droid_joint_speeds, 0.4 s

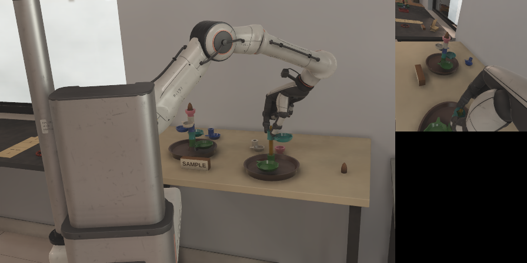R joints 60 41 71 8 100 -118, 470 -423 158, -13 30 -94, 92 39 0, 8, tips 22 45 176, 22 85 178, 10 64 89, -15 61 79, -31 59 72. Torso joints 488. Camera -998 -198 668, 95 2 -32, 0 -100 -6

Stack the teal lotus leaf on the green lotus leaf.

[0.00, 0.11, 0.09, 0.11, -0.21, -0.04, 1.00, 0.000, 0.000, 0.000, 0.000, 0.000, 0.000, 0.000, 0.000, 0.000, 0.000, 0.000, 0.000, 0.000, 0.000, 0.000, 0.000]
